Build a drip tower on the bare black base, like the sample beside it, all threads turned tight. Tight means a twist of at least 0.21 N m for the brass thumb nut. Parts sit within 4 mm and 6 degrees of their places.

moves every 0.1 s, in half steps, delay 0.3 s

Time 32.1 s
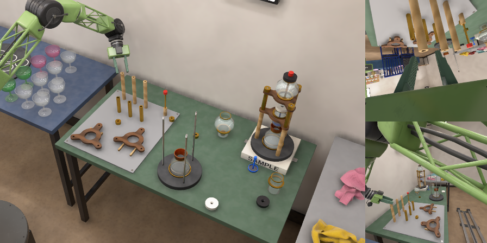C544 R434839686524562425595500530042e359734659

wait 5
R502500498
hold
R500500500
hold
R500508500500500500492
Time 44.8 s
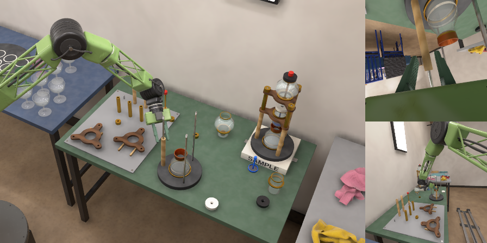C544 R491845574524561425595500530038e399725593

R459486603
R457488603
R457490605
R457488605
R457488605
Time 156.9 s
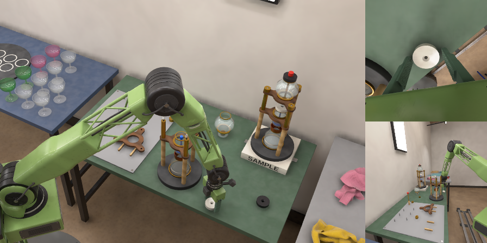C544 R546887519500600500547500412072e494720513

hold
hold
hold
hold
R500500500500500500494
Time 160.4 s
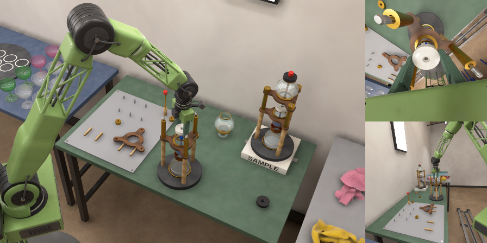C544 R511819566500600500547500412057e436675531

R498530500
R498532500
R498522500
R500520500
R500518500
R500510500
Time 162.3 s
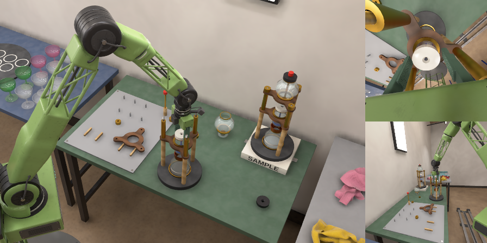C544 R511827566500600500547500412071e440678533

R500442500
R500458500
R502478500
hold
R500502500
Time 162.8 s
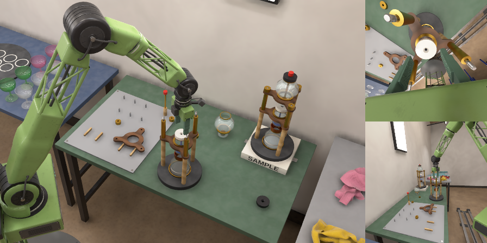C544 R510814566500600500547500412059e433673530

hold
hold
hold
B497502505
B492509518
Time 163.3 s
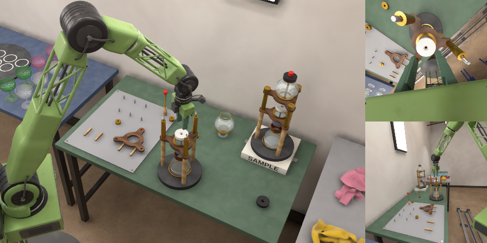C544 R511811565500600500547500412042e431672529

B484518535
B477525550
B474531559
B474533562
B478531557
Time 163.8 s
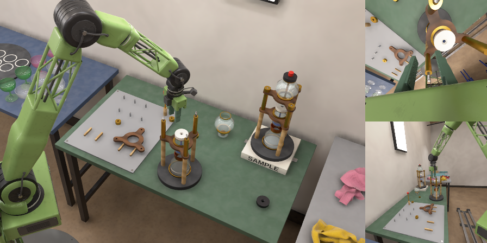C544 R499812580500600500553500415042e425672536

B484525545
B491515528
hold
hold
hold
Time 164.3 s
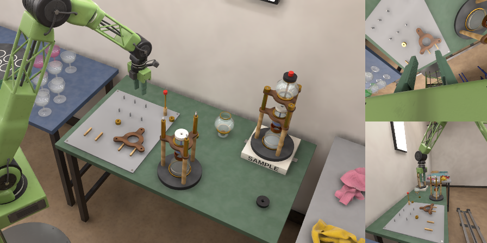C544 R459811621501600500569499428042e393672564

hold
hold
R498488500
R496480500500502500500
R494506498498506500500
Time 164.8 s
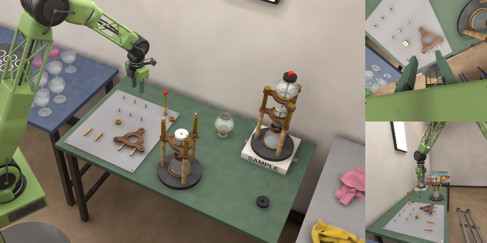C544 R460811621500600500569500428042e394672564

R492546500498510500500
R488582500496514502500
R484600498496516502500
R484610498496516502500
R482610498496516502500
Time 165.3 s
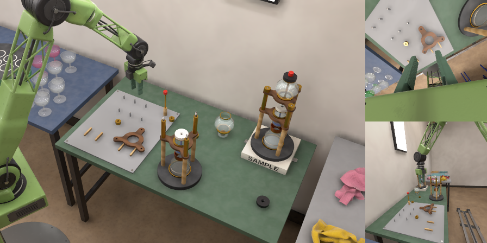C544 R458816621500600499565499424042e394673565

R482610498496516500500
R482612500496516500500
R482610498496516502500
R482608498498516502500
R482608498498516502500
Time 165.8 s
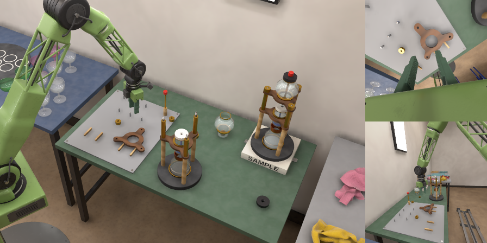C544 R453846620498600495553496415042e407684579

R484600500496516500500
R488580500496512500500
R490554498498508500500
R494528498
hold
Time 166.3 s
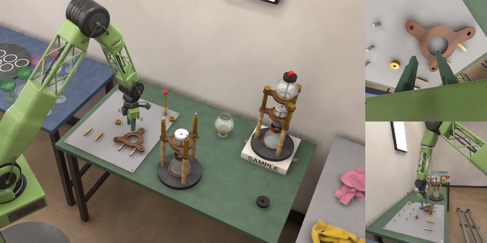C544 R449876620496600491539494408042e422705597

hold
hold
hold
hold
hold
R502498500
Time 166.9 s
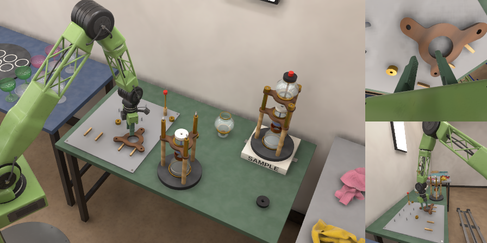C544 R448879619496600491538494408042e423707598

hold
R502500500
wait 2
R500518502500500500497
R500536502
R500540502
R498530500
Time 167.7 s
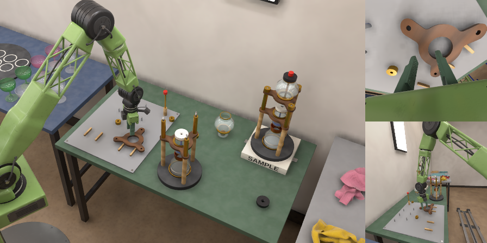C544 R448880619496600492538494408040e424708599

R500516500
hold
hold
R500500500500500500476
hold
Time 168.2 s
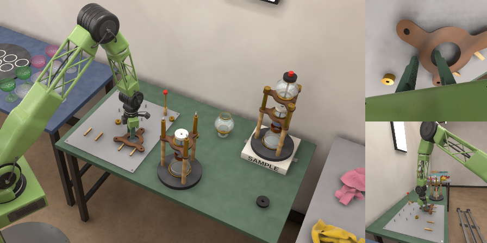C544 R448887620496600491538494408039e427713602

hold
hold
hold
hold
hold
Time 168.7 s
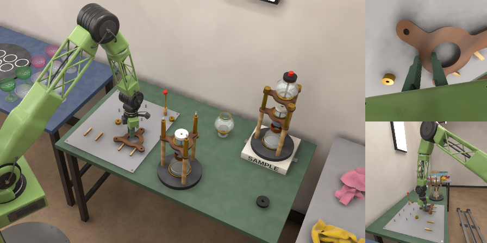C544 R448887620496600491538494408023e427713602

R500500500500500500490
hold
hold
hold
hold
R500482500
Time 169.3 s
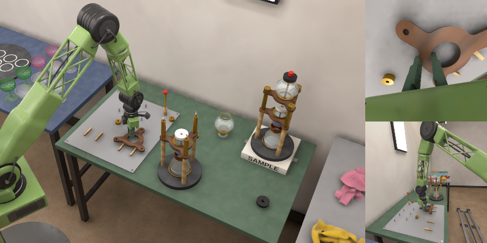C544 R448887620496600491538494408022e427713602

R500460500
R500432500502502500500
R502414502502504500500
R510400498500506500500
R522396497500506498500
R540400493502508498500
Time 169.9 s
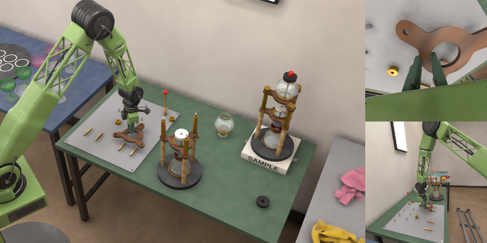C544 R449874620496600493536495407022e421703596

R556406491502510498500
R570418488502510500500
R578426486502510498500
R584432484502510498500
R585432480502510498500
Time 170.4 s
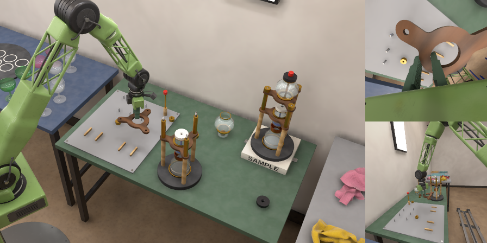C544 R458850618496600494530495405022e414690583

R585432474502512498500
R581432468502512498500
R577432462502510498500
R573432456502510498500
R569432450502512498500
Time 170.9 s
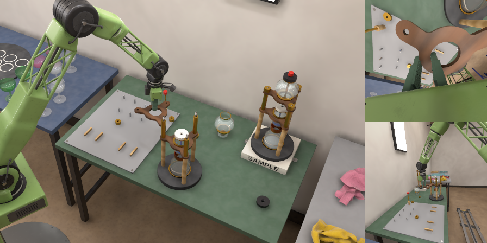C544 R481831612497600497520497402022e416686570

R567434446500512498500
R564432442500510496500
R562434442502510498500
R553440445502510498500
R545456455502508498500
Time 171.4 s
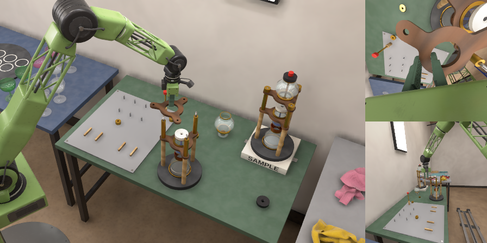C544 R500813599498600499510499400022e418682557

R531480471
R518502482500502500500
R508510494
hold
hold
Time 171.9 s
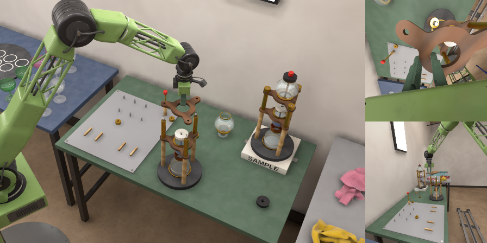C544 R512801588500600501503501400022e419680548

hold
hold
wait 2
R497500480
R495500462500502500500
R493500448500504500500
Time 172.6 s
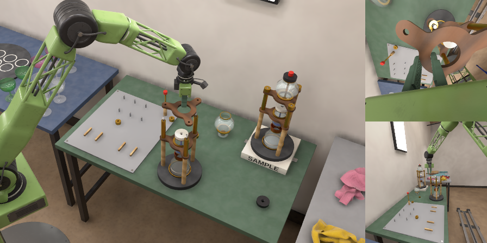C544 R512802587499600501503501400022e420681548

R493502450
R495510464
R498516484
R500524494
R500520496
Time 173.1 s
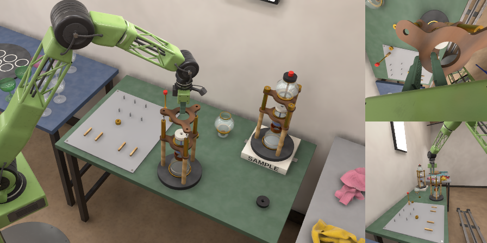C544 R511803576499600501501501400022e419679543

R500512500
hold
hold
hold
R500506500
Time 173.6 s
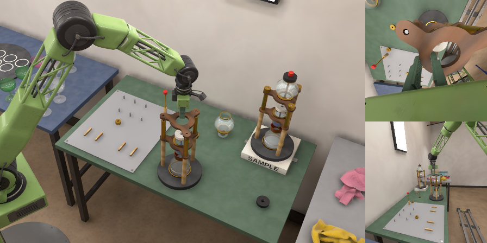C544 R510808575499600501501501400022e421680542

R500514500
R500516500
R500514500
R500508500
hold
hold
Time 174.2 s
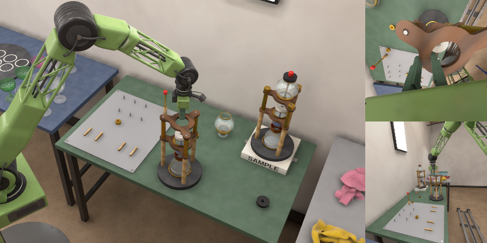C544 R510810575499600501501501400022e422680543

R500508500
R500514500
R500510500
R500502500
hold
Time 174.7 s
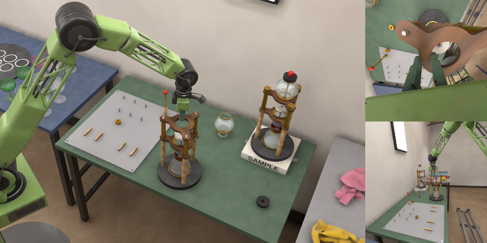C544 R510812575499600501501501400022e423681543

hold
R500502500500500500513
hold
hold
hold
hold
